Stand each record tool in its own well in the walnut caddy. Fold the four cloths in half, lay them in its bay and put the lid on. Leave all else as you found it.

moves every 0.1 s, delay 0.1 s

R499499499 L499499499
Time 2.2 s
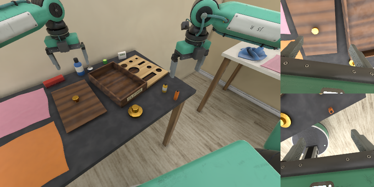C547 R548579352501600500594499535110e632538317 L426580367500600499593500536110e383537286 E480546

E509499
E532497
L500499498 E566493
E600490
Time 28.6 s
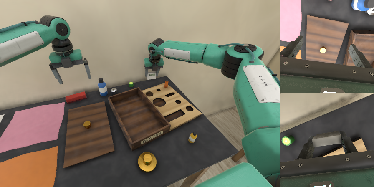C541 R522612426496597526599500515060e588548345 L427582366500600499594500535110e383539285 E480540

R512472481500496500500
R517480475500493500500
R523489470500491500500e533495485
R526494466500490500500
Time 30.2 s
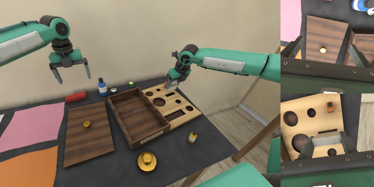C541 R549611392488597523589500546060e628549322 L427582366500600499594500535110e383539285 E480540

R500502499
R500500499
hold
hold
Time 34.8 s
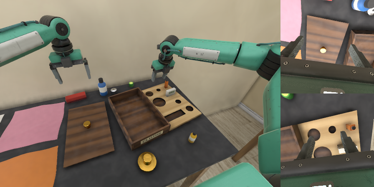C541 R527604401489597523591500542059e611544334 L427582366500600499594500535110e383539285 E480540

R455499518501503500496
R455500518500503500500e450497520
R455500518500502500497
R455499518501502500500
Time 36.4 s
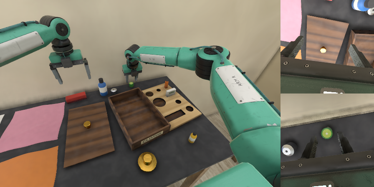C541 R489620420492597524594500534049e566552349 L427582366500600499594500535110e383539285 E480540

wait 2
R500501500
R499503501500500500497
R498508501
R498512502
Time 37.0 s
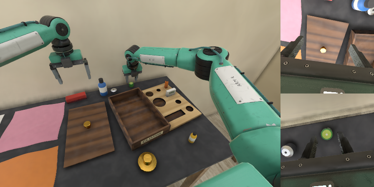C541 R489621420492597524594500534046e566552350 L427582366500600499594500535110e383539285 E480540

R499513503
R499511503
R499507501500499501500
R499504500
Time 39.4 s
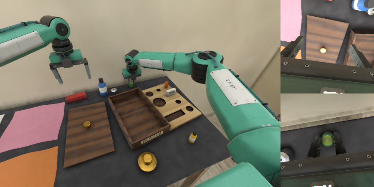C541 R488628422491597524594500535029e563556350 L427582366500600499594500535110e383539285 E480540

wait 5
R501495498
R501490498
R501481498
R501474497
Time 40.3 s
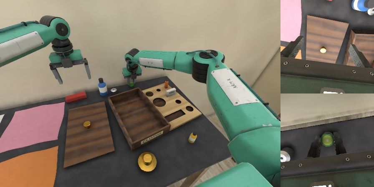C541 R488625422491597524594500535029e564555350 L427582366500600499594500535110e383539285 E480540

R501465496
R502460494e502480498
R508462491e509479497
R515469488
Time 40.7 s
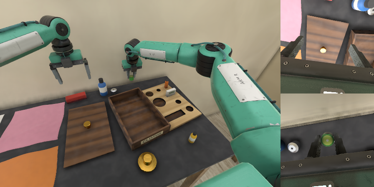C541 R489611420491597524594500534029e566549349 L427582366500600499594500535110e383539285 E480540

R525480483500499500500
R533490478500498500500
R539497475
R541499474500499500500
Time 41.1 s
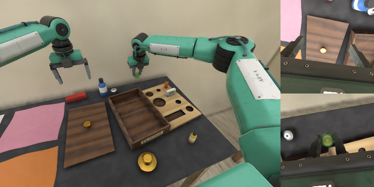C541 R498605414491596525593500536029e579543347 L427583366500600499594500535110e383539285 E480540

R540500474499499500500
R540500474499498500500
R540500474
R541500474500499500500e540501480
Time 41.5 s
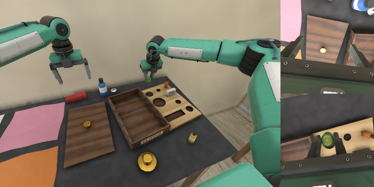C541 R517605403490596524593500538029e598543340 L427582366500600499594500535110e383539285 E480540

R541500473500499500500
R540499473500498499500
R540500474
R540500474500499500500
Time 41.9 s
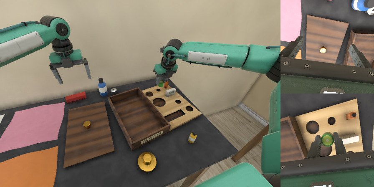C541 R534605392490596524592500540029e616544331 L427582366500600499594500535110e383539286 E480540

R540500474500499500500
R539500475500498500500
R533503478
R527508482
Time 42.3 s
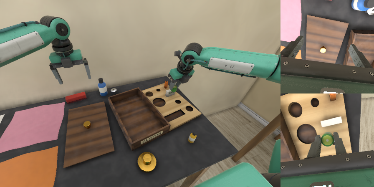C541 R550606382488596524591500542029e632548318 L427582366500600499594500535110e383539286 E480540

R518515488499500499500
R510519493
R503521496
R501521498e498500502
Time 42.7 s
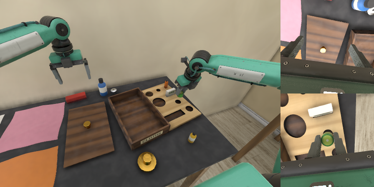C541 R557613378489597523591500542029e638552311 L427582366500600499594500535110e383539286 E480540

R500517499e499500502
R499512499
R499509498
R499506499
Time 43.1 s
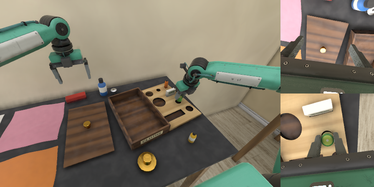C541 R557620377489597523591500542029e638553311 L427582366500600499594500535110e383539286 E480540

hold
R500500499
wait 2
R499499499
R498500499
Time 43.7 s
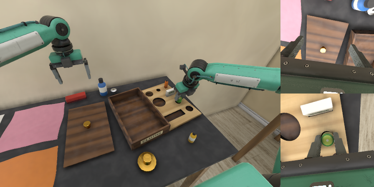C541 R557621377489597523591500542029e638553311 L427582366500600499594500535110e383539286 E480540

R498500498
R498500498
R499500498
hold
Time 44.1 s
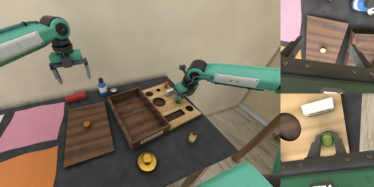C541 R557621377489597523591500542029e638553312 L427582366500600499594500535110e383539286 E480540

hold
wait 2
R500499500
R499500500
R499501499
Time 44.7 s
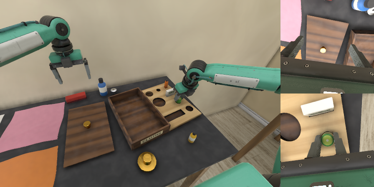C541 R557622377489597523591500542029e638553312 L427582366500600499594500535110e383539286 E480540

R499502498
R500503498
R500503499
R500503499
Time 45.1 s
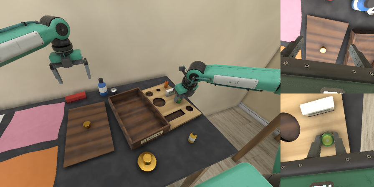C541 R556623377489597523591500542029e637554312 L427582366500600499594500535110e383539286 E480540

hold
R499500499
hold
R499500499
hold
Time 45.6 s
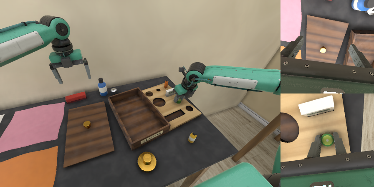C541 R556624377489597523591500542029e637554312 L427582366500600499594500535110e383539286 E480540

hold
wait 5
R499498499500500500513
hold
hold
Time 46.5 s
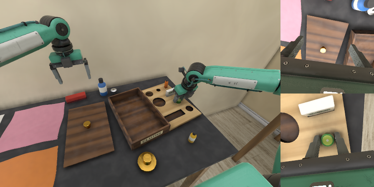C541 R556625377489597523591500542042e637554312 L427582366500600499594500535110e383539286 E480540

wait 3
R499495498
R500491497
R500483496
R500476495
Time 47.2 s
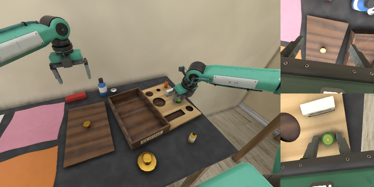C541 R556624377489597523591500542042e637554312 L427582366500600499594500535110e383539286 E480540

R500470491
R501470484499500499500
R501477471496500498500
R502485460492501497503
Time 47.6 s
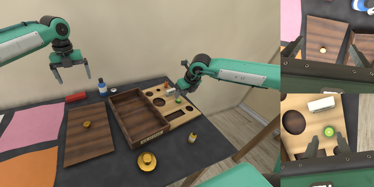C541 R556612373489597523591500542042e639553309 L427582366500600499594500535110e383539286 E480540

R503491453490502496500e504496493
R503494450490502495500
R502496449490502495500
R502496448490502496500
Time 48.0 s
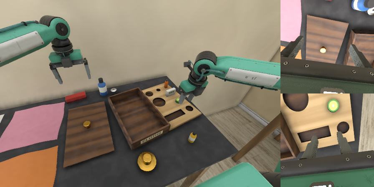C541 R558608356495599512592500540045e642552305 L427582366500600499594500535110e383539286 E480540

R503495449490502496500
R503495449490502496500
R502495451490502496500
R502497455491502496500
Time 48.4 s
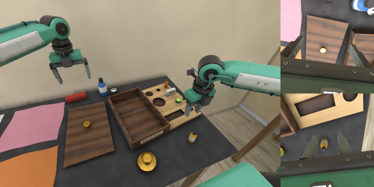C541 R559606335500600498593500537045e645553302 L427582366500600499594500535110e383539286 E480540

R502503465493502497500
R501509476495501498500
R500514487
R499516495
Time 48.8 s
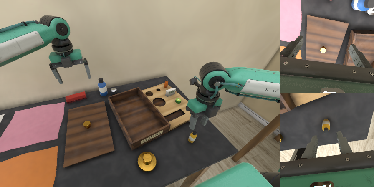C541 R560607321504599488594500535045e646554300 L427582366500600499594500535110e383539286 E480540

R499512498
R500507499
R500503499
hold
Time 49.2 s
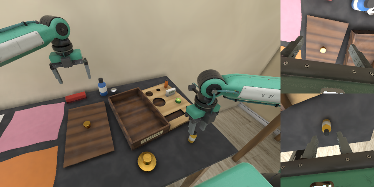C541 R560613320505599487594500535045e646555300 L427582366500600499594500535110e383539286 E480540

hold
hold
R499503499
R499508499500501500497
R499516499e498499503
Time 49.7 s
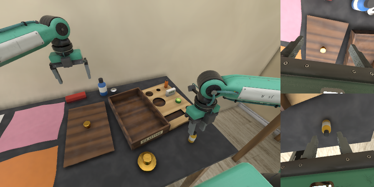C541 R560614320505599488594500535045e646556300 L427582366500600499594500535110e383539286 E480540

R499521499e496499505
R499522500500500500500
R499519499
R499514499
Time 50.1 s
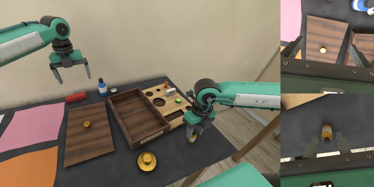C541 R559622320505599487594500534042e645556301 L427582366500600499594500535110e383539286 E480540

R499508499500500500497
R499503499
hold
hold
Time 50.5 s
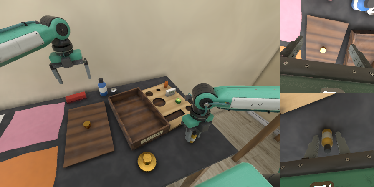C541 R559626320505599487594500534039e645557302 L427582366500600499594500535110e383539286 E480540

hold
hold
R500499499
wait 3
R499499499500500500497
hold
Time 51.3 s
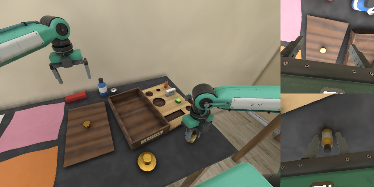C541 R559626320505599487594500534039e645557302 L427582366500600499594500535110e383539286 E480540

R500499499500500500497
hold
R500499498500500500497
hold
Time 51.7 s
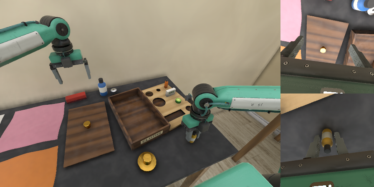C541 R559626320505599486594500534031e645557302 L427582366500600499594500535110e383539286 E480540

R499499499501500500497
hold
R499499499500500500497
hold
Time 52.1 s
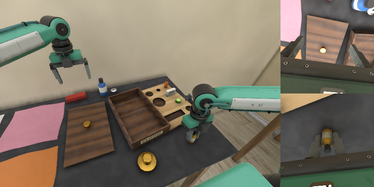C541 R559626320505599487594500534025e645557302 L427582366500600499594500535110e383539286 E480540

R500499499500500500497
hold
R500499499500500500497
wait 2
R499495499
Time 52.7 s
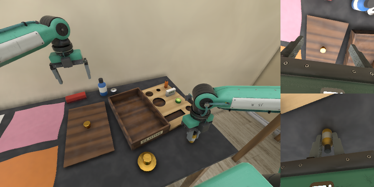C541 R559626320505599487594500534024e645557302 L427582366500600499594500535110e383539286 E480540

R499490499
R499481500
R500473501
R499465502
